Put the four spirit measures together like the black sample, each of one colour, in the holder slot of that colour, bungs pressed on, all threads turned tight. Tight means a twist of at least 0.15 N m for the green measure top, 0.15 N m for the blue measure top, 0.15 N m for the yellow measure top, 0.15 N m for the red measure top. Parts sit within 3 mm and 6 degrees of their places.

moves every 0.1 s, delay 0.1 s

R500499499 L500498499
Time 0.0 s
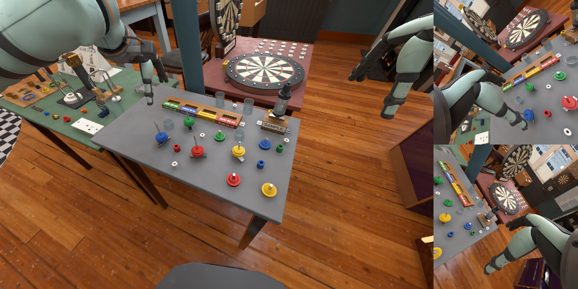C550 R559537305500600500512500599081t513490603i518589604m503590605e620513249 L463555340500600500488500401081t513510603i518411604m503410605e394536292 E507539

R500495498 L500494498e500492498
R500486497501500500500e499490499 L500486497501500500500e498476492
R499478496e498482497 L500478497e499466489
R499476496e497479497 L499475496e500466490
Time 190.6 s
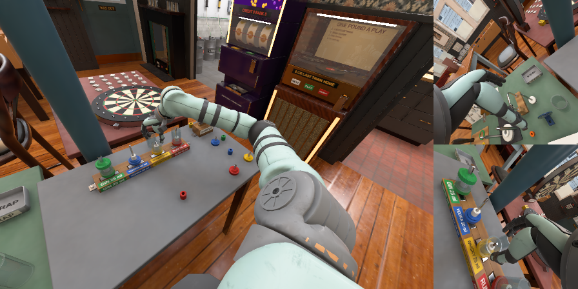C541 R452604368501600502406500535049t512509604i518570605m503570605e545574349 L380559258500600500579500439081t513510603i518411604m503410605e392531170 E448537

R483500526499500501500
R484505525
R487508520
R491509513
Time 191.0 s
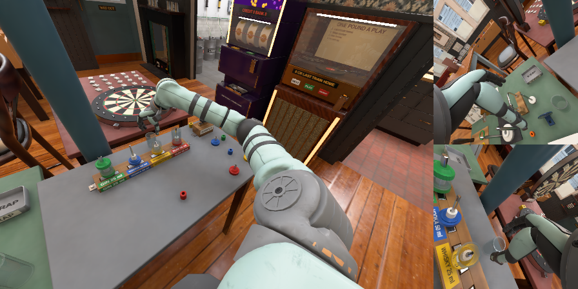C541 R445604379500600500406501534049t512509604i518570605m503570605e535575349 L380559258500600500579500439081t513510603i518411604m503410605e392531170 E448537

R495508507
R499504503
hold
hold
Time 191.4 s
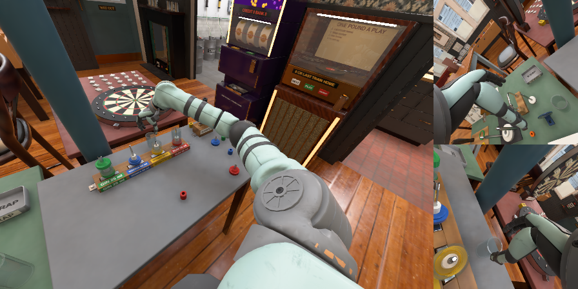C541 R442608383500600500406500534049t512509604i518570605m503570605e531577348 L381559257500600500579500439081t513510603i518411604m503410605e392531170 E448537

hold
R500503499
R500509499
R500512499
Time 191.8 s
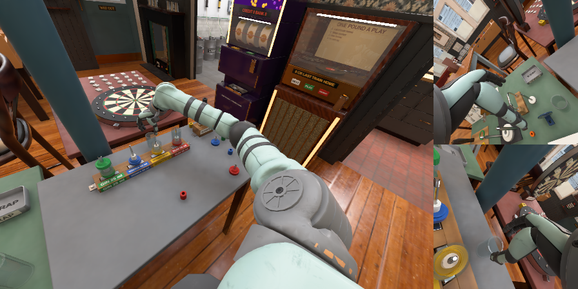C541 R442609383500600500406500534049t512509604i518570605m503570605e531577348 L381559257500600500579500439081t513510603i518411604m503410605e392531170 E448537

R501514499
R501512499
R501507499
R501503499
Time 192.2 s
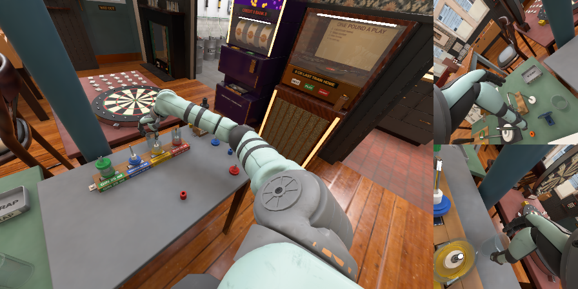C541 R442615383500600500406500534049t512509604i518570605m503570605e531580347 L381559257500600500579500439081t513510603i518411604m503410605e392531170 E448537

hold
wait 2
Rt500506500i499495500m500495500
hold
R500499499t500506500i500495500m500495500
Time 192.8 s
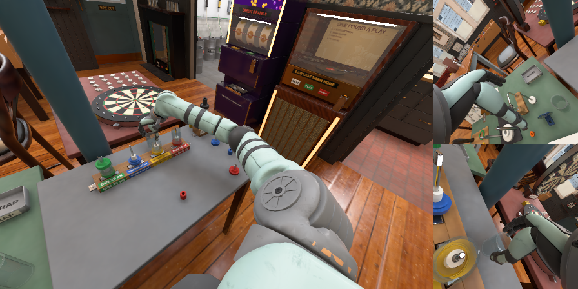C541 R442616383500600500406500534047t513509605i518569605m503569605e531581347 L381559257500600500579500439081t513510603i518411604m503410605e392531170 E448537

Rt500505500i500495500m500495500
Rt500504500i500495500m500495500
Rt500499500i500499500m500495500
Rt500504499i500498499m500499499
Rt501510498i500495499m500499499
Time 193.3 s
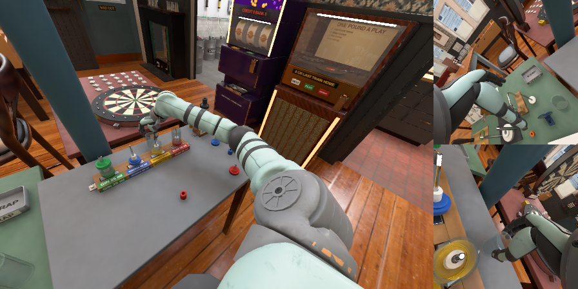C541 R442616383500600500406500534037t513513605i518564605m503562606e531581347 L381559257500600500579500439081t513510603i518411604m503410605e392531170 E448537

Rt501516497i500492499m500498499
Rm500496499
Ri499491499m500495499
Rm500494499
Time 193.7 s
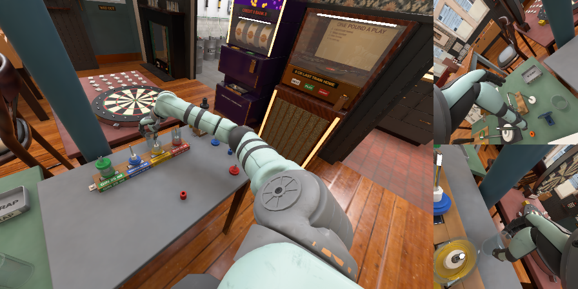C541 R442616383500600500406500534035t513516604i518563605m503563605e531581347 L381559257500600500579500439081t513510603i518411604m503410605e392531170 E448537

hold
R501499499
R501496499
R501491498
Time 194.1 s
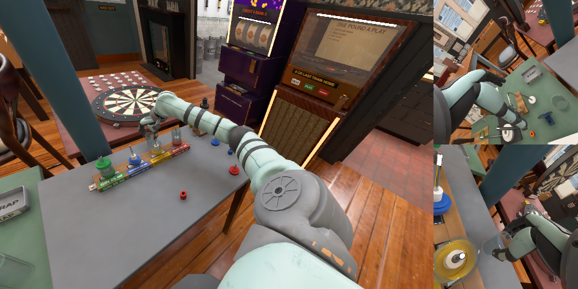C541 R442616383500600500406500534035t513516604i517563605m503563605e531581347 L381559257500600500579500439081t513510603i518411604m503410605e392531170 E448537

R501483498
R500475497500499500500
R499468492500498500500
R499461486500496500500
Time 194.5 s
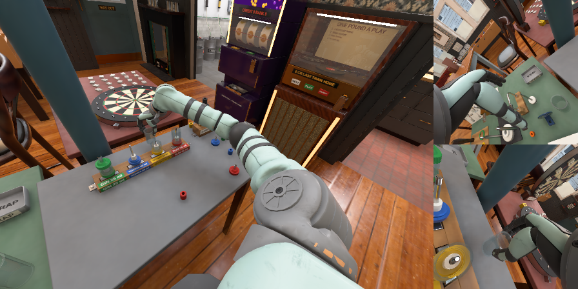C541 R442608382500600500406500533035t513516604i517563605m503563605e531578348 L381559257500600500579500439081t513510603i518411604m503410605e392531170 E448537

R498459479500493500500
R496460472499491500500
R495463466499490500500
R495467462500489500500
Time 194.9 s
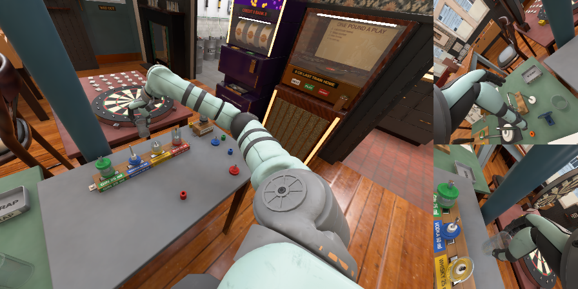C541 R440591372500600500403500523035t513516604i517563605m503563605e531570350 L381559257500600500579500439081t513510603i518411604m503410605e392531170 E448537

R494475460499488500500
R495483462499488500500
R496492468499490500500e491503499
R497502476499492500500
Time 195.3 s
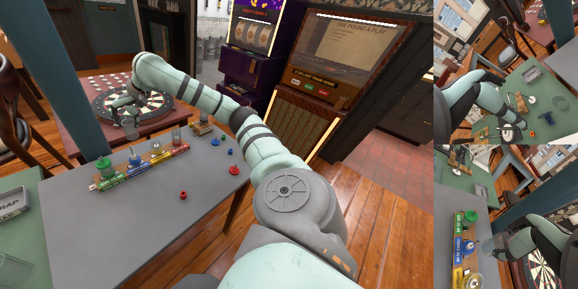C541 R438582356500600501400500506035t513516604i517563605m503563605e529566351 L381559257500600500579500439081t513510603i518411604m503410605e392531170 E448537

R498513485499495500500
R499523493
R500529497
R501530499
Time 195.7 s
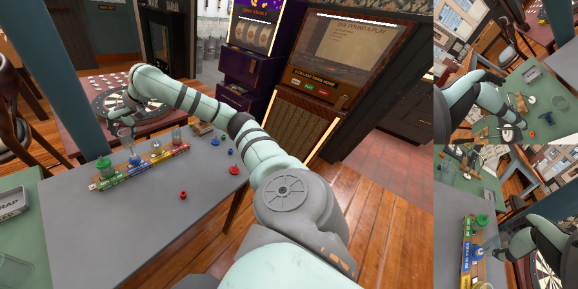C541 R437590351500600499400500500035t513516604i517563605m503563605e529570350 L381559257500600500579500439081t513510603i518411604m503410605e392531170 E448537

R501525499t499513498
R501518499
R501510499
R501503499
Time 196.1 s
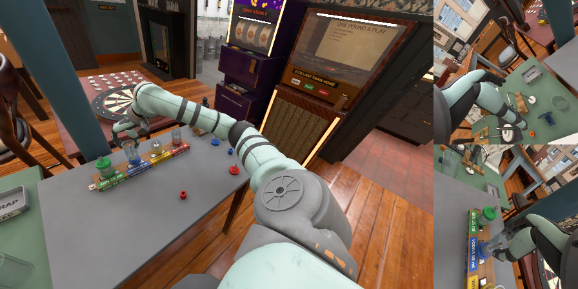C541 R437601351500600499400500500035t511516604i517563605m503563605e530577348 L381559257500600500579500439081t513510603i518411604m503410605e392531170 E448537

hold
hold
R501499500
R502501500
R502502500t502514497
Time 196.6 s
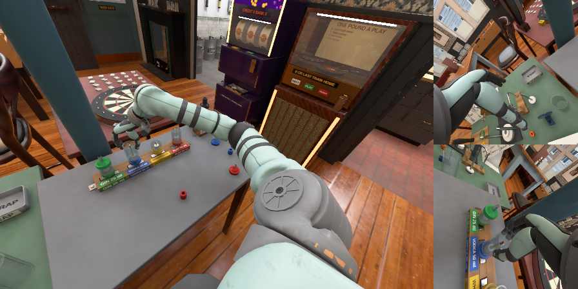C541 R437601351500600499400500500035t511516604i517563605m503563605e530578348 L381559257500600500579500439081t513510603i518411604m503410605e392531170 E448537

R501502499
R501503499
R501503499
R501502499
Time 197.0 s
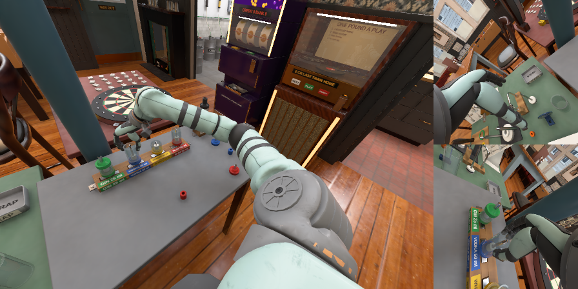C541 R437603351500600499400500500035t512516604i517563605m503563605e531579347 L381559257500600500579500439081t513510603i518411604m503410605e392531170 E448537

R501502499
R500501499
hold
hold
Rt501510499i500493499m501496499
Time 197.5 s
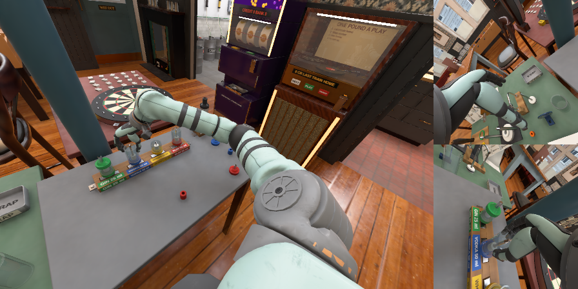C541 R437605351500600499400500500035t512516604i517563605m503563605e531580347 L381559257500600500579500439081t513510603i518411604m503410605e392531170 E448537

R501499500t500503500i500498500m500499500
Rt500499500i500501500m500501500
Rt500499500i500502500m500502500
Rt500499500i500502500m500502500
Rt500498500i500502500m500503500
Rt500494500i500505500m500505500
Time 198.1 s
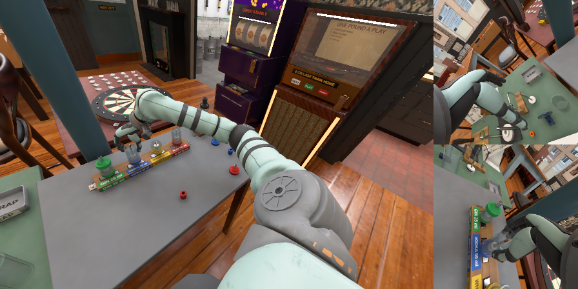C541 R437605351500600499400500500039t512514605i518565606m503565605e531579347 L381559257500600500579500439081t513510603i518411604m503410605e392531170 E448537

Ri500505500m500505500
Rt501496500
hold
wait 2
R501497499
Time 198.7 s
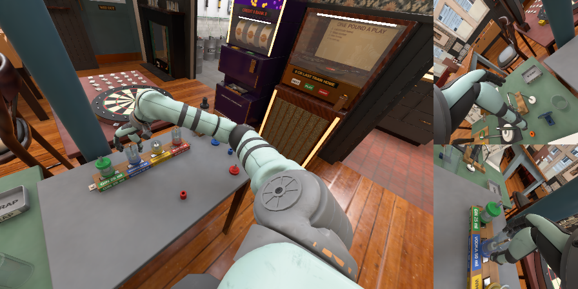C541 R437605351500600499400500500049t513508605i518570606m503570605e531580347 L381559257500600500579500439081t513510603i518411604m503410605e392531170 E448537

R501492499
R501487499
R503480499
R508476500
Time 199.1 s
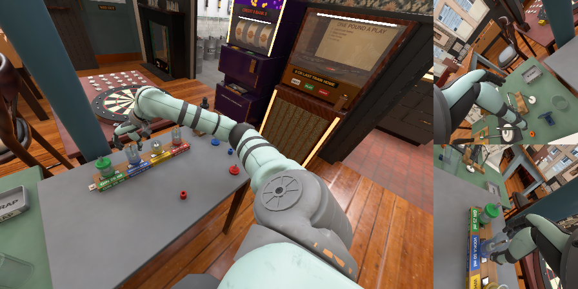C541 R437602351500600499400500500049t513508605i518570606m503570605e531578348 L381559257500600500579500439081t513510603i518411604m503410605e392531170 E448537

R517477503499499500500
R528481505
R538487507500498500500e532493501
R546492508e540494498
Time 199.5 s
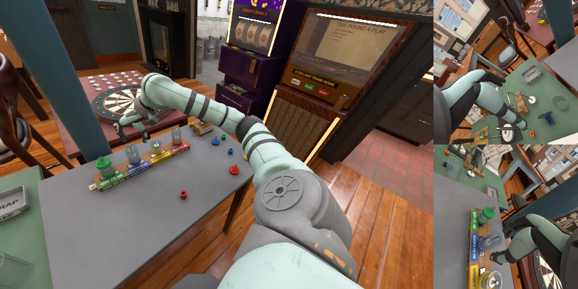C541 R445593352500600499400500499049t513508605i518570606m503570605e538572350 L381559257500600500579500439081t513510603i518411604m503410605e392531170 E448537

R549497509500498499500e545493495
R550501509500497499500
R550504510500497499500
R549505509
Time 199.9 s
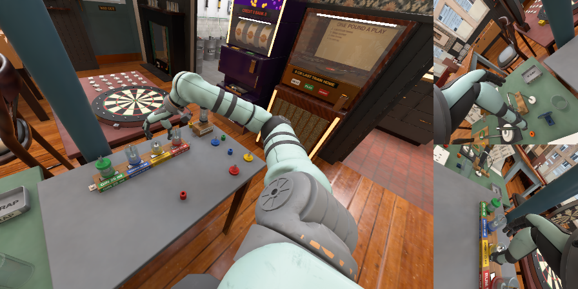C541 R465592357499600500400499496049t513508605i518570606m503570605e557569347 L380559258500600500579500439081t513510603i518411604m503410605e392531170 E448537

R549507509500498499500e541498483
R550508509500497499500
R550509510
R549510509500498499500
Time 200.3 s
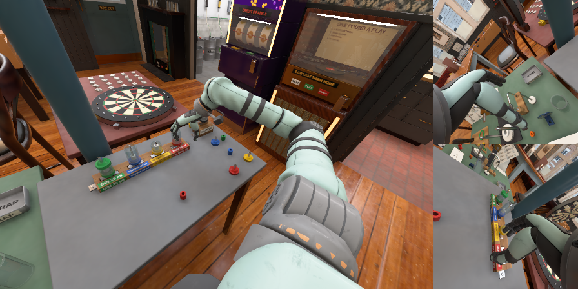C541 R487595361499600500400499492049t513508605i518570606m503570605e576567340 L380559258500600500579500439081t513510603i518411604m503410605e392531170 E448537

R549511509500498499500
R549511509500498499500
R549511509500498499500
R549512509500498499500e517514479
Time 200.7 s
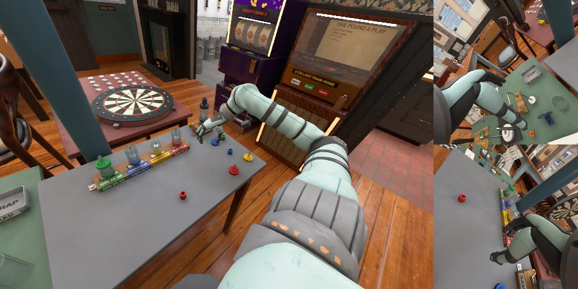C541 R508600365499600500401499489049t513508605i518570606m503570605e589572330 L380559258500600500579500439081t513510603i518411604m503410605e391531170 E448537

R549513509500498499500
R549514509500498498500
R547515509500498498500
R545514508500498499500
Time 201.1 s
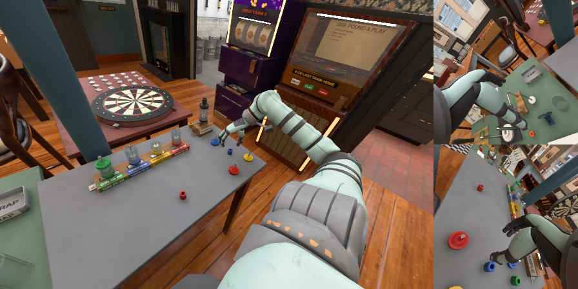C541 R529606370499600500401499486049t513508605i518570606m503570605e596578320 L380559258500600500579500439081t513510603i518411604m503410605e391531170 E448537

R540513506500498499500
R532512505
R523510504501499499500
R516507502
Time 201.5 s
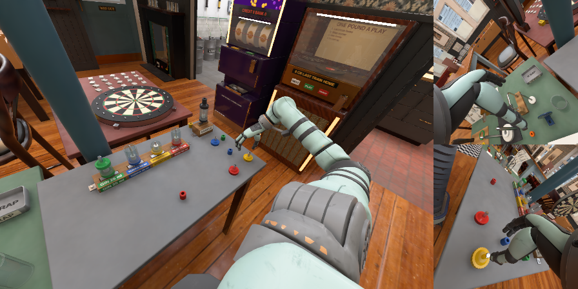C541 R546612373499600500401499483049t513508605i518570606m503570605e599580316 L380559258500600500579500439081t513510603i518411604m503410605e391531170 E448537

R509503500
R503500499
hold
hold
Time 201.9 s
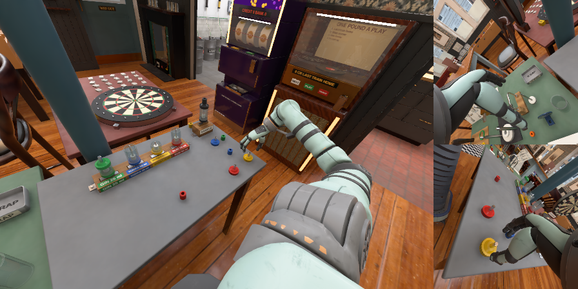C541 R550615374500600501402500483049t513508605i518570606m503570605e599580315 L380559258500600500579500439081t513510603i518411604m503410605e391531170 E448537

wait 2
R500505498
R500513497499500500500
R500518498
R500520499
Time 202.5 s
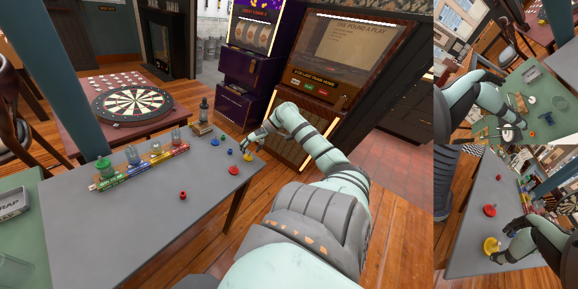C541 R550618374500600500402500483049t513508605i518570606m503570605e599582314 L380559258500600500579500439081t513510603i518411604m503410605e391531170 E448537

R500517499
R500511498e495512498
R500505498
hold
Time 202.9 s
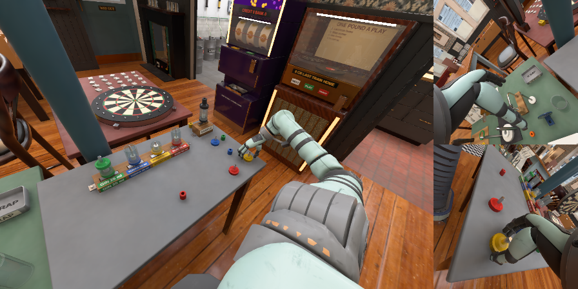C541 R550626374500600499402500483049t513508605i518570606m503570605e597587313 L380559258500600500579500439081t513510603i518411604m503410605e391531170 E448537

hold
Rt500504500i500498500m500497500
Rt500506500i500496500m500495500
Ri500496500
Rt500505500i500495500m500495500
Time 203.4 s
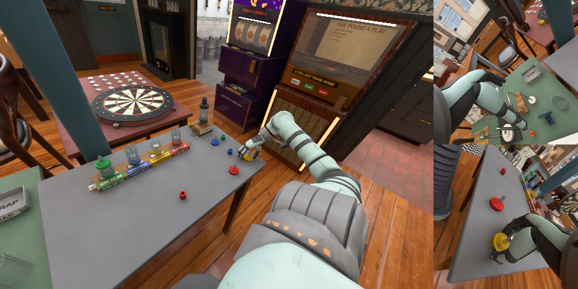C541 R550626374500600500402500483045t513511605i518569606m503568605e596588313 L380559258500600500579500439081t513510603i518411604m503410605e391531170 E448537

Rt500504500i500495500m500495500
Rt500504500i500494500m500495500
Rt500499500i500494500m500499500
Rt500504499i500497499m501499499
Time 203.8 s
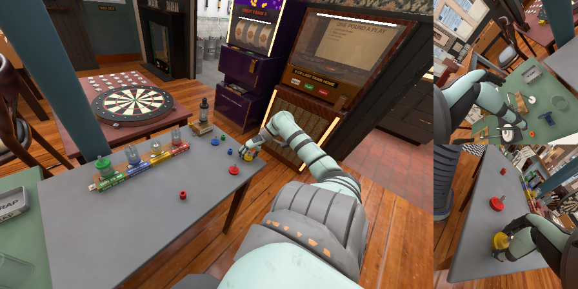C541 R550626374500600500401500483036t513514605i518563606m503563606e597588313 L380559258500600500579500439081t513510603i518411604m503410605e391531170 E448537

Rt500511498i500495499m501497499
Rt501517497i500493498m500495499
Rt501512498i500494499m500496499
R500499499t501512498i499493499m500495499
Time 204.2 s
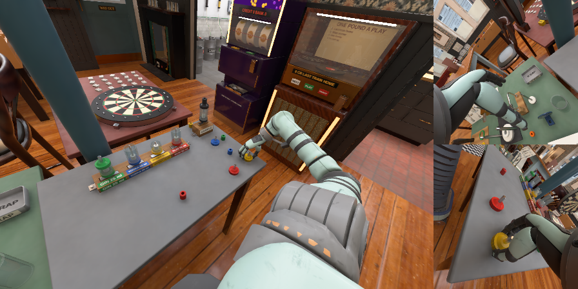C541 R550626374500600500402500483034t513516604i518562605m504563605e597588313 L380559258500600500579500439081t513510603i518411604m503410605e391531170 E448537

hold
hold
hold
R500494499
